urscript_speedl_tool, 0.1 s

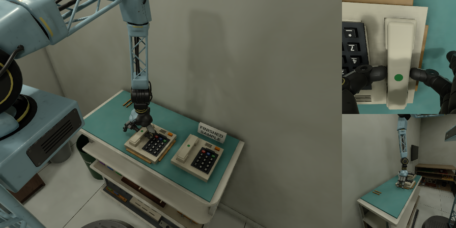R -134 846 758, -4 100 3, -84 -5 53, 38, tips 0 -33 157, 30 97 175, 0 28 160, -30 97 176. Base. Camera 896, 2 68 74, 100 -3 0

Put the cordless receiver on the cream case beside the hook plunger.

speedl(in_tool([0.000, 0.000, 0.000, 0.00, 0.00, 0.00]), a=5)
rq_move(169)
set_thumb([0.000, 0.023, -0.010])
set_index([0.000, 0.020, -0.019])
set_middle([0.000, -0.014, 0.001])
set_ring([0.000, 0.070, -0.059])
set_base([0.000, 0.000, 0.00])
